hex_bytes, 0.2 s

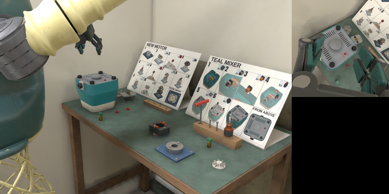R -244 269 1328, 12 74 66, 98 0 -18, 70. Camera 1383, 0 35 94, 100 0 0

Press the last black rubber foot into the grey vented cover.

8568007A380080080043E
